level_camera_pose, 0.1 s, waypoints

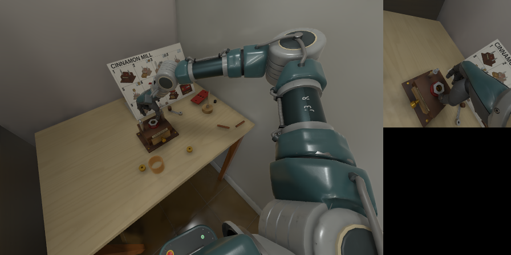R -176 430 423, -1 100 -2, -94 0 35, 30, tips 15 15 124, 15 79 126, 6 43 75, -10 40 66, -21 39 59. Base. Camera 561, 0 77 64, 100 0 0
R456607356499600498406500535030t500500500i500500500m500500500r500500500l500500500 B500500500

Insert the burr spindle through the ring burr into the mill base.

R456608356499600498407500536067t500479501i505519501m498528544l501500499 B500499500
